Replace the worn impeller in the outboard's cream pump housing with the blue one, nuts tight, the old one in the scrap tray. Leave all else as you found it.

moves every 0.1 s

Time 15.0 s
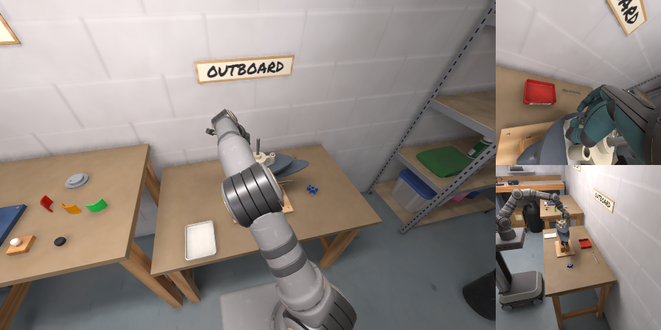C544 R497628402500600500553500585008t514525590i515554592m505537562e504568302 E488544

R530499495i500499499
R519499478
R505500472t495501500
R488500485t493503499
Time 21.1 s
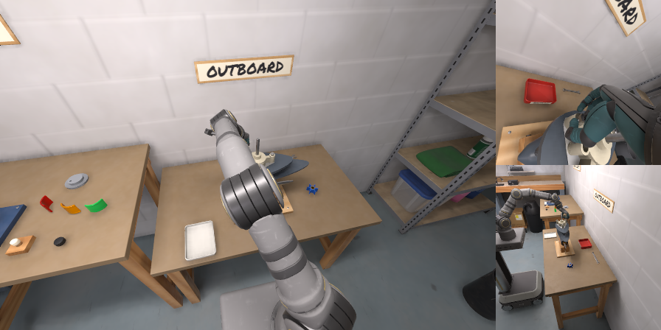C544 R496627400501600500553500585008t515525591i514555592m505537562e504568302 E488544

R530499495i500499499
R518499478
R504499473
R483500487t497503498
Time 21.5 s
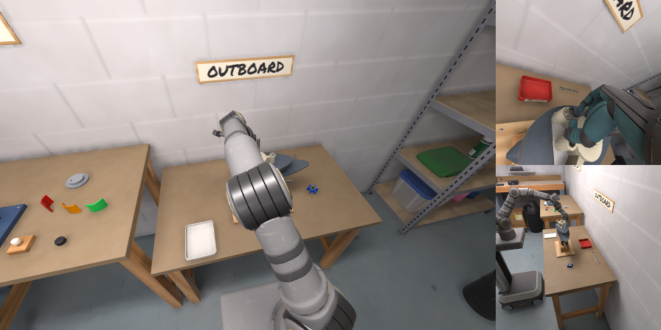C544 R501627397500600500553500585008t515524591i515554591m505537562e506564298 E488544

R472500505t499501499
R483500522
R497501527
R519501514i501495499
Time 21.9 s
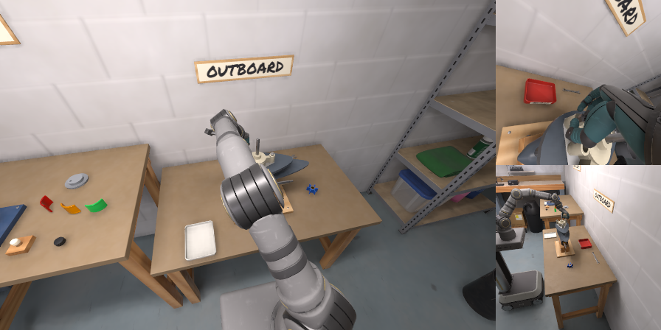C544 R496627400500600500553500585008t514525590i515555591m505537562e504568302 E488544

R530500495i500499500
R519499478
R504499473t497502500
R482499487
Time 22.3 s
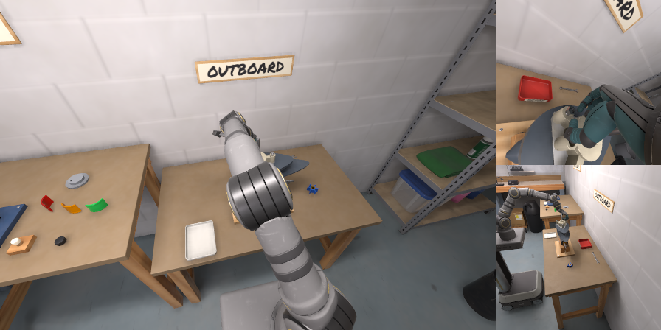C544 R502627397500600500553500585008t515524590i515554591m505537562e506564298 E488544

R471500505
R483500522
R497501527
R520500513i501496499
